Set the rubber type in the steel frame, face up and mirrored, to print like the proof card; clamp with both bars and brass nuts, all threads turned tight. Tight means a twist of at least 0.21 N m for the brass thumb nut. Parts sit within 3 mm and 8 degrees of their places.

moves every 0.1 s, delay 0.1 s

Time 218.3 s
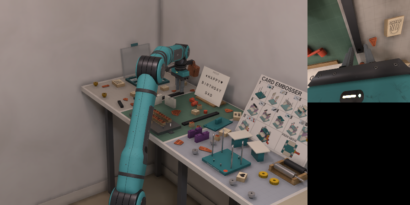C524 R538764891500600500443500582030

R500510498
hold
hold
hold
hold
R500499499500499499470
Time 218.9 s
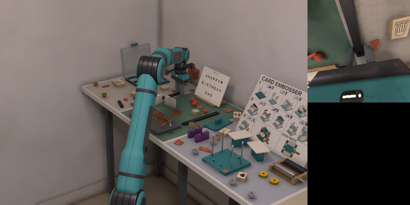C524 R538768890500600500443500582030

hold
hold
R500499499500500500500
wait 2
R501488499
R501476499
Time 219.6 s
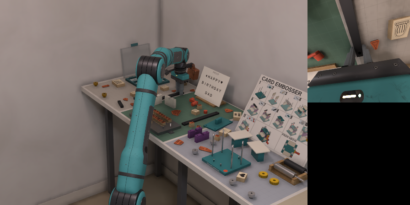C524 R538768890500600500442500582022

R500464499
R500459499
R500460499
R500463499
R500470498
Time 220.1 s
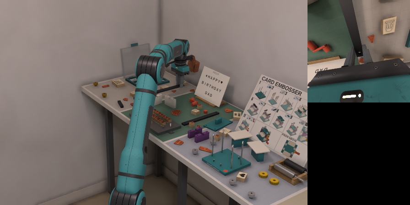C524 R538754891500600500443500582022

R500476499
R500485498
hold
hold
hold
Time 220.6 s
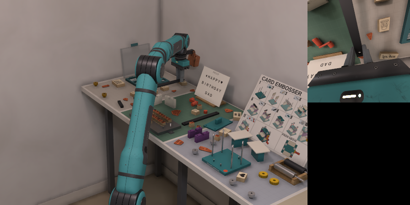C524 R538747890500600500443500582022

hold
R499498496500499501500
R496498493500498501500
R491498486500495500500
R485498479500491500500
R479498470500487500500
R474498463500483500500
